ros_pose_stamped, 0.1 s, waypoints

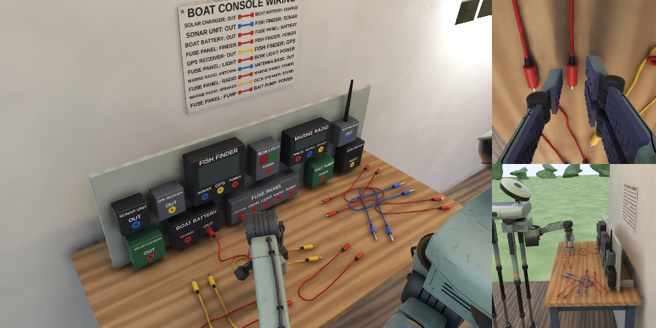R 535 165 42, 6 -22 -97, 99 -11 8, 23. Base. Camera 52 596 853, 67 -48 -56, -58 -82 1
pose: {position: {x: 0.5350, y: 0.1649, z: 0.0422}, orientation: {x: 0.744, y: 0.658, z: -0.051, w: 0.102}}
gripper: {position: 0.0225}
base: {forward: 0.0000, left: 0.0000, turn_left: 0.000}

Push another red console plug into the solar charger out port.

pose: {position: {x: 0.5342, y: 0.1644, z: 0.0197}, orientation: {x: 0.744, y: 0.658, z: -0.051, w: 0.102}}
base: {forward: -0.0002, left: -0.0001, turn_left: 0.000}
